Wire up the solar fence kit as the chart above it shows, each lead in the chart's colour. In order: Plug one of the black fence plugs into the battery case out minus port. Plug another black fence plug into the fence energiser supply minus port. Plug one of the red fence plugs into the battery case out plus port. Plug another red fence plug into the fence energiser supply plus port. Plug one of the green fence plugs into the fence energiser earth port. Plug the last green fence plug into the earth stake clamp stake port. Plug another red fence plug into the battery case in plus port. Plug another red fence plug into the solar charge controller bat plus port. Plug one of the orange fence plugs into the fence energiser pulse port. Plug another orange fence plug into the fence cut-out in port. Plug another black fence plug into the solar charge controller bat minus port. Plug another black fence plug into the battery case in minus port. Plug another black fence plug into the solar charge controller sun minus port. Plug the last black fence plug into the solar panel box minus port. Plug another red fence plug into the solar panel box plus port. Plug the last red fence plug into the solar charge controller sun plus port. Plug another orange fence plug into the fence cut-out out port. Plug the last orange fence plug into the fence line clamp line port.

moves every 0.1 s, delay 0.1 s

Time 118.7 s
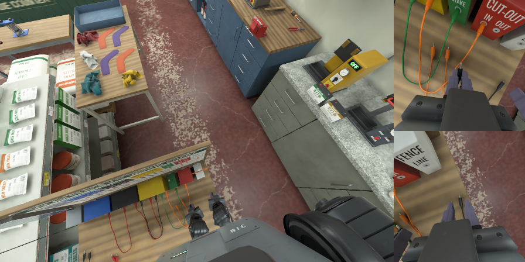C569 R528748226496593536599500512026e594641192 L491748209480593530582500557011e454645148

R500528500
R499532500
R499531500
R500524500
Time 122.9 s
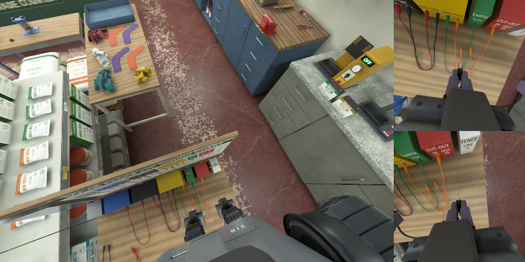C569 R535717220495599515594500533011e613633194 L496718206495599515594499534011e447642142

B500566500
B500567500
B500566500
B500563500
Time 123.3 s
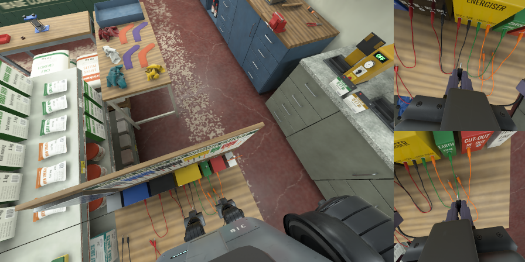C569 R535717220495599515594500533011e616633195 L496718206495599515594499534011e450642144

B500559500
B500554500
B500548500
B500541500
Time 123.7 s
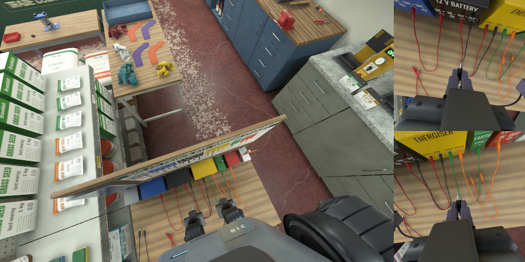C569 R535718220495599515594500533011e613633194 L496718206495599515594499534011e447641142

B500533500
B500524500
B500514500
B500505500
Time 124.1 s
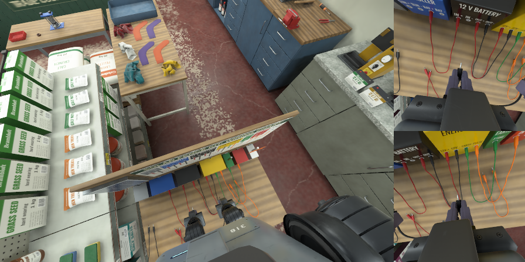C569 R535718220495599515594500533011e613633194 L495717206495599515594499534011e447641142

hold
hold
hold
hold
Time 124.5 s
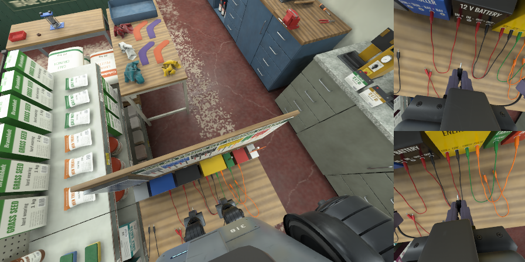C569 R535717220495599515594500533011e613633194 L496718206495599515594499534011e447641142

hold
R487508503502500503500 L492510504502500499500
R474516505503500505500 L483520508504500498500
R463522507504500507500 L475526510506500498500
R459525509505500509500 L474530511507500497500
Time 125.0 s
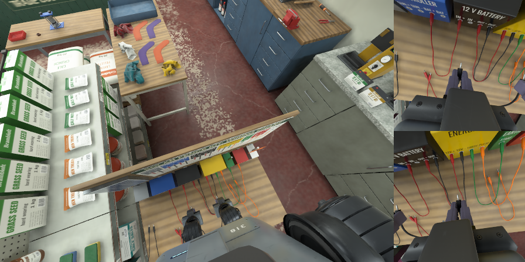C569 R527722222490598518594504533011e607636194 L491723208497598519594497534011e439640141

R457526509505500510500 L472532513508500497500
R457527509505500509500 L471533513508500497500
R458528508504500508500 L471533513508500496500
R459529506503500506500 L472532514507499496500
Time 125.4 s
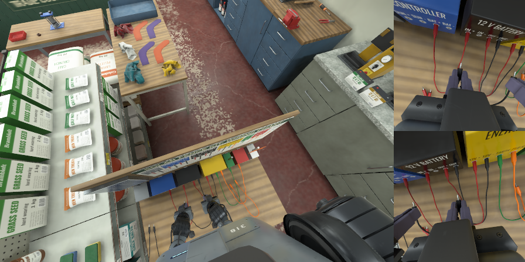C569 R509735226477594526593513533011e594643195 L479738214500595530594489533011e430637141

R462531507502501504500 L474528517506499497500
R466532509 L477524519505500498500
R473526515 L482518519503500499500
R481518519 L487512519502500499500
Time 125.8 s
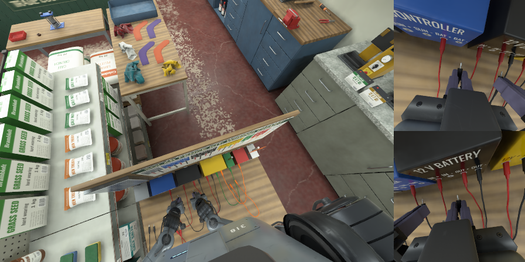C569 R491749231473592528593517533011e576648199 L467750223504592539593483533011e428640146

R489511518e486506515 L493507516
R494505514 L495504511
R497502509 L497502507
R498501505 L499501503
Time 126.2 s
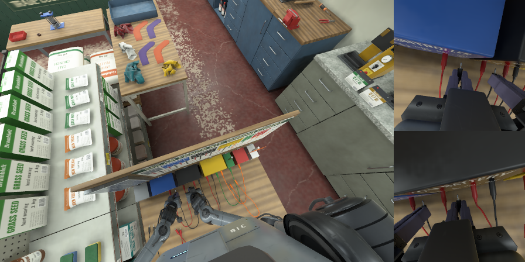C569 R487753237473592528593517533011e572650204 L465753228504592540593482532011e428641149

L499501501e498501503
R500500501 Le498500503
hold
hold
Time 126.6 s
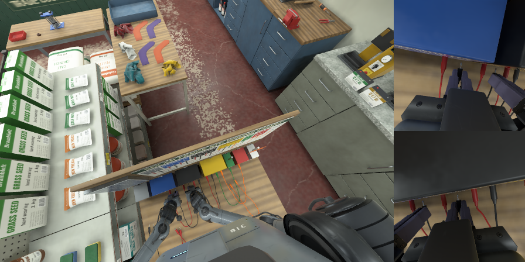C569 R487753238473592528593517533011e571650204 L464753229504592539593482533011e427642150

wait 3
R501500499
hold
R501500500
hold
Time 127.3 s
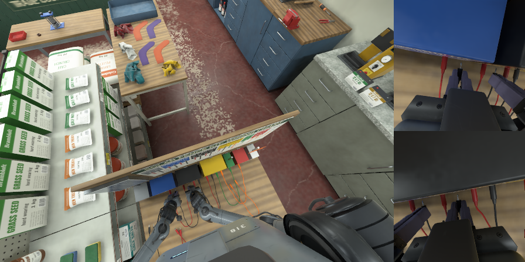C569 R487753238473592528593517533011e571650204 L464753229504592539593482532011e427642150

hold
R499500502 L499500503
R498500504501500501500 L498500505500499501500
R498500506 L497500507
R498500507 L498500507
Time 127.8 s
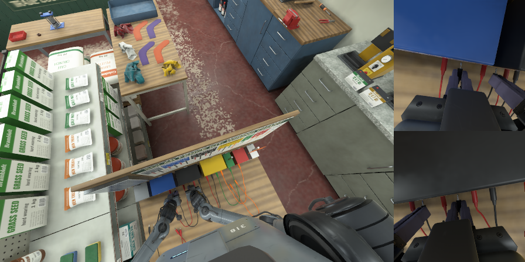C569 R487753239472592529593518533011e571650205 L463753230503592539593483533011e428642151

R497500508 L497499509501500500500
R496499511501501500500 L496499511502500500500
R496498513502501501500 L494498514503499501500
R496498514 L493497516
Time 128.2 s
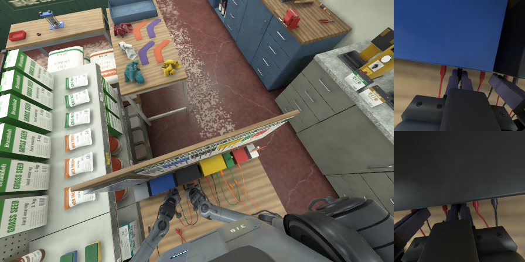C569 R486753241472592529593518533011e570650206 L463753232503592540593482533011e428643152

R495497517503501501500 L492497519503499501500
R494497520504501501500 L490496522505498501500
R494496521504501502500 L489496525
R493496524505502502500 L488495526505498502500
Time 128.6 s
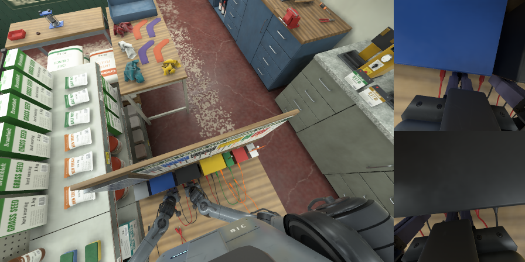C569 R485753243472592529593518533011e569650207 L462753234503592540593482533011e428643154

R493496524505502502500 L488495526
R493496523 L489495524
R495497516503501501500 L492497517504499501500
R498498508501500500500 L496498508501500500500
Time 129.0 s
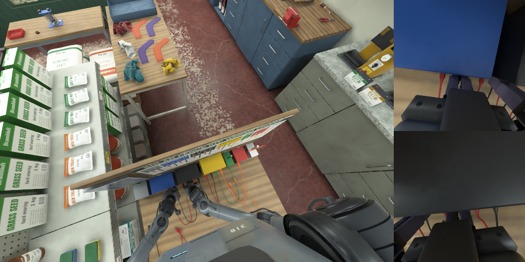C569 R485753243472591529593518533011e569650207 L462753234503592540593482533011e428643154

R500499501500500500500 L500499501500500500500
R502500496500500500500 L502500496499500500500
R502501496 L503501495
hold
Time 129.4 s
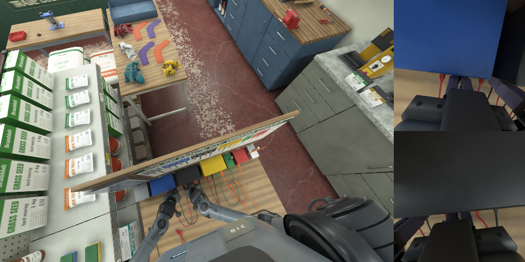C569 R486753242472592528593518533011e570650205 L462753233503592539593482533011e428643152

R502501496499500499500
hold
hold
R501501498500500500515 L501500498499500500515
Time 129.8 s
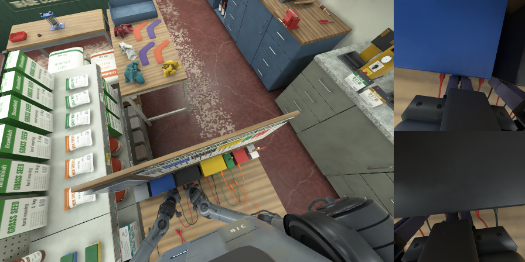C569 R486753242472592529593518533011e570650205 L462753233503592540593482533011e428643152

R500500499 L500500500500500500500
R500500500
L500500500
hold
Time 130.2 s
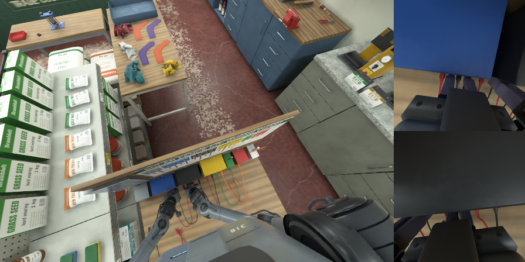C569 R486753242472592529593518533011e570650206 L462753234503592540593482533026e428643152

L500499500
R502494498 L500492497e494497497
R505487496 L498485491e489493490
R509481493500500499500 L493480480500500501500e485486482
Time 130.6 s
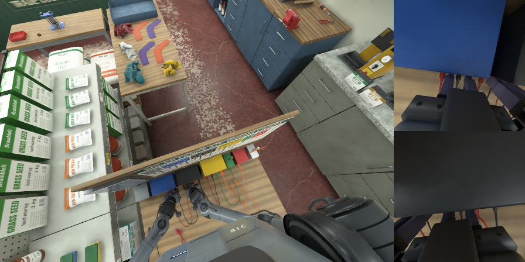C569 R486751242472592529593518533026e572650204 L462751233503592540593482533026e426641150

R514476492499499498500 L487479469499501502500
R519473492498499497500e526495495 L480483461499501503500
R524472492498500495500e526495496 L476490459499501504500
R527471492498500494500 L476495457499502504500
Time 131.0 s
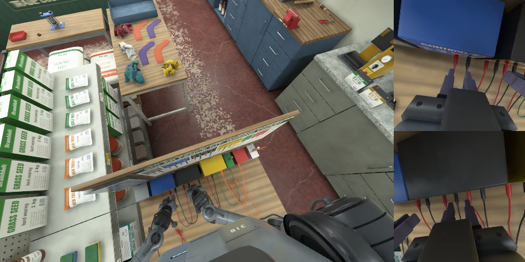C569 R493740239476593527593515533026e583648202 L455743218500592538594486532026e417631140

R528472492497499494500 L475498456499502504500
R529473492497500493500 L475502456499502504500
R529473493497500493500 L475505457499502504500
R527474493497500494500 L475507456499502504500
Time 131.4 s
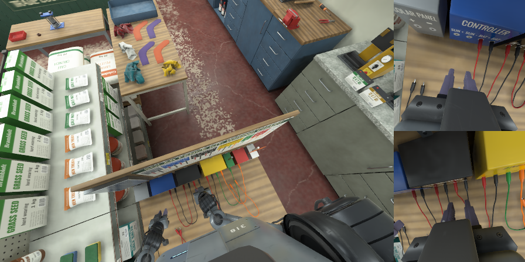C569 R506727235485596522594507533026e593645201 L445742199496593537595492529026e410621133

R524477494497500494500 L476508458499502503500
R519483495498500495500 L477509460499501503500
R514488497499500497500 L479509466499501503500
R511491498499500497500 L486507475499501502500
